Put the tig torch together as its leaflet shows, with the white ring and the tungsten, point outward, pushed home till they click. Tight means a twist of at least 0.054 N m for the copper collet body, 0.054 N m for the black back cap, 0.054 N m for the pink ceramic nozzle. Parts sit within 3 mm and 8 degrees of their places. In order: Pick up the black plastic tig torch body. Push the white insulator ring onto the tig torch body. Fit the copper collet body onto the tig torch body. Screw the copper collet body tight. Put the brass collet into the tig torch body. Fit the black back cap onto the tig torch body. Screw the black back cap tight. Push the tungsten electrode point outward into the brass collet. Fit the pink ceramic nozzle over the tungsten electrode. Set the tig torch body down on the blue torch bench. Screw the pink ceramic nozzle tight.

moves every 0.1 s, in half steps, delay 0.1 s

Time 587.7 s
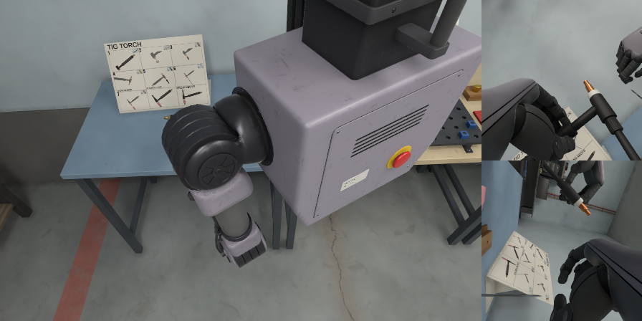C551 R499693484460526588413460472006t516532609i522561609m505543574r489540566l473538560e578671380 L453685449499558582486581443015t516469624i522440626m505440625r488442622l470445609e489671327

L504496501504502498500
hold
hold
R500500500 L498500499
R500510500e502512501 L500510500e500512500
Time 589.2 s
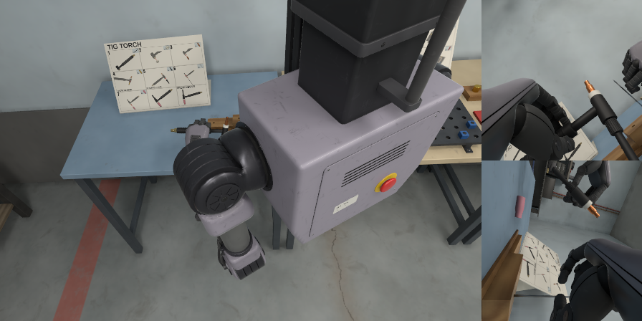C551 R499711483461526588412460473006t516532609i522561609m505543574r489540566l473538560e578689378 L455702449502556583487583445014t515469624i522440626m505440625r488441622l470445609e488689326

Lr499504499
R500500500 Lr499504499
R499500502 L500500500r499504499
R496502507 Lr499505498
R492504512503500499500
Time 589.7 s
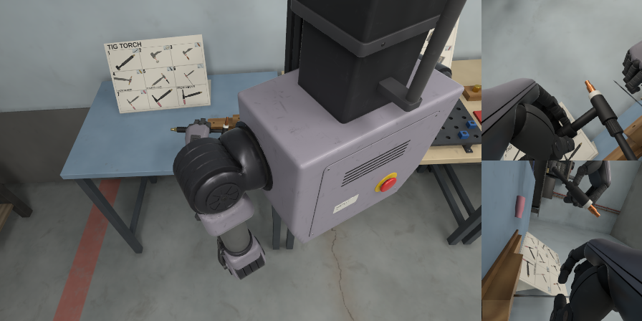C551 R499711483461526588412460473006t516532609i522561609m505543574r489540566l473538560e578689378 L455702449502556583487583445015t515469624i522440626m505440625r488440622l470445609e488689326

R488506518
R486508522
R486508524 Lt505462482r499504498
R489508524 Lr499504498
R491504521 Lr499504499
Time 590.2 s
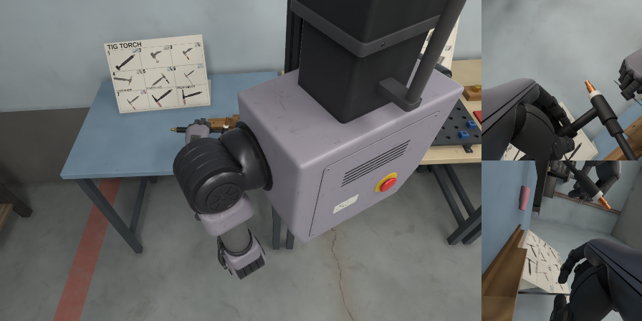C551 R496713489461525588412461472006t516532609i522561609m505543574r489540566l473538560e576689384 L455702449502556583487583445015t515469624i522440626m505440625r488440621l470445609e488689326

R492504516 Lr499504499
R494504513 Lr499504499
R497504508 Lr499505498
R498502503 Lr499505498
R499500502 Lr499504498
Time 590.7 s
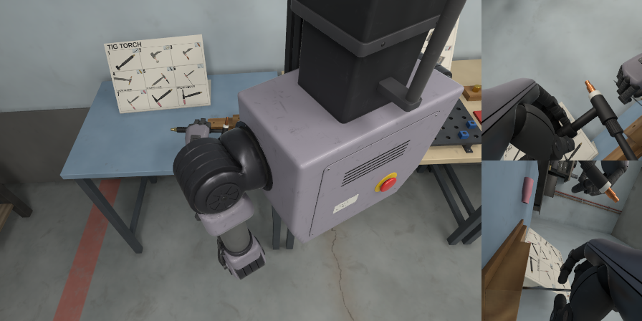C551 R494714492461525588412461472006t516532609i522561609m505543574r489540566l473538560e574688389 L455702449502556583487583445015t515469624i522440626m505440625r488440622l470445609e488689326

Lr499504499
Lr499504499
Rt500503499i500499500 Lr499504499
Rt500506499i500496500 Lr499504498
Rt500506500 Lr499505498
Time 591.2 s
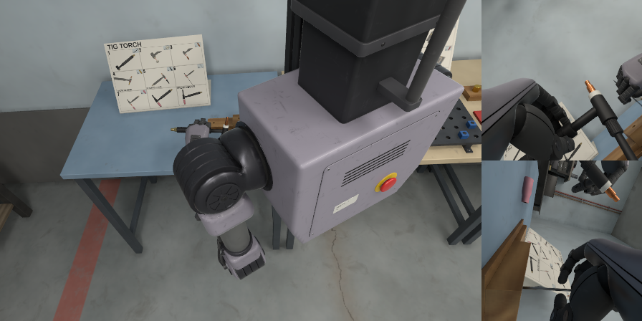C551 R494714492461525588412461472004t516533608i522560609m505543574r489540566l473538560e574688389 L455702449502556583487583445015t515469624i522440626m505440625r488440622l470445609e488689326

Ri500495500 Lr499504499
Rt500502500i500495500 Lr499504499
Rt500502500i500495500 Lr499504499
Rt500503500i500495500 Lr499505498
Rt500499500i500499500 Lr499505498
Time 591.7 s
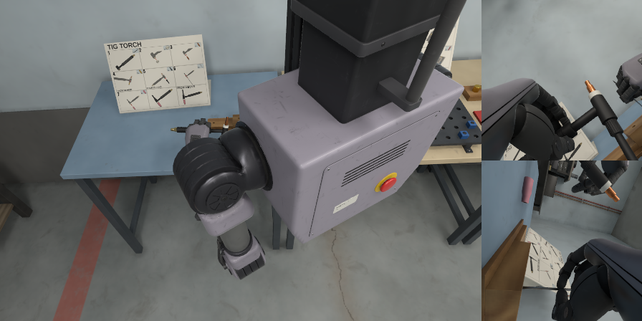C551 R494714492461525588412461472000t516538609i521553610m505543574r489540566l473538560e574688389 L455702449502556583487583445015t515469624i522440626m505440625r488440622l470445609e488689326

Rt500502498i500498498m500500499r500500499l500500499 Lr499504498
Rt501504497i500496497m500500497r500500497l500500497 Lr499504499
Rt501506496i500495496 Lr499504499
Rt501505497i500496497m500500497r500500497 Lr499504499
Rt501506498i500495498m500500497r500500497l500500498 Lr499504498
